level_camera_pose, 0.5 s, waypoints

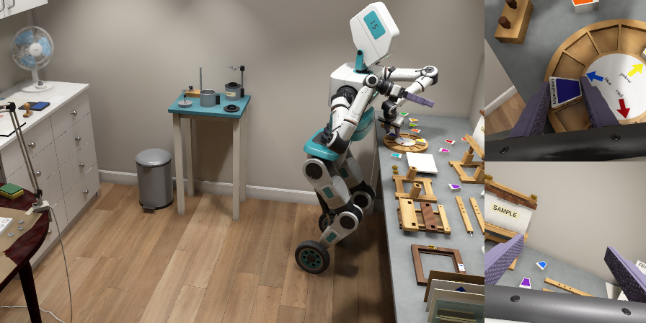R 810 775 2107, 93 29 -21, -12 -30 -95, 128. L 856 1153 2640, 32 80 50, 75 10 -65, 47. Base. Camera 1958, 1 45 89, 100 -1 0
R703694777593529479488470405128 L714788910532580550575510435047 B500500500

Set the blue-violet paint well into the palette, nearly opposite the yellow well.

L714789910539580545576500435037
